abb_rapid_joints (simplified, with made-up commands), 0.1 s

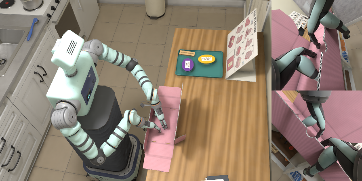R joints 25 21 -49 110 31 -101 87, 412 -54 884, 4 0 -100, 100 7 4, 81, tips 14 -5 103, 18 89 104, 3 89 105. L joints 37 24 -48 93 57 -70 26, 456 16 874, 1 0 -100, -65 76 0, 81, tips 13 10 103, 18 -89 104, 4 -90 105. Torso joints 340. Base. Camera 694 -820 2454, -23 54 -81, 97 21 -13
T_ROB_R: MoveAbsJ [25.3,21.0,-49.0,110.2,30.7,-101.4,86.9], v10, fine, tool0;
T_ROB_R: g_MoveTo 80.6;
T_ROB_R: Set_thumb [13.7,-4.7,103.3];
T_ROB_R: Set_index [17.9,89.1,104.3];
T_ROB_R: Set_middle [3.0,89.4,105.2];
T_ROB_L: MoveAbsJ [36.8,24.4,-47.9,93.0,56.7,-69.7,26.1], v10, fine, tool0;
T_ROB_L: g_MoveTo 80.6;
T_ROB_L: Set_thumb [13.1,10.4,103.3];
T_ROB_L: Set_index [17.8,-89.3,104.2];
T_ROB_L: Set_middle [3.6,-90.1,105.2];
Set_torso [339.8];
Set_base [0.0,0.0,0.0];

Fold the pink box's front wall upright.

T_ROB_R: MoveAbsJ [25.4,20.9,-48.9,109.9,31.0,-101.4,86.8], v20, fine, tool0;
T_ROB_R: Set_thumb [12.8,-6.1,102.8];
T_ROB_R: Set_index [17.9,89.0,104.4];
T_ROB_R: Set_middle [3.1,89.2,105.2];
T_ROB_L: MoveAbsJ [37.2,24.3,-48.3,91.8,57.9,-70.6,26.0], v50, fine, tool0;
T_ROB_L: g_MoveTo 72.8;
T_ROB_L: Set_thumb [13.5,10.1,103.7];
T_ROB_L: Set_index [17.8,-89.0,104.3];
T_ROB_L: Set_middle [5.3,-76.1,107.2];
Set_base [0.1,0.0,0.0];
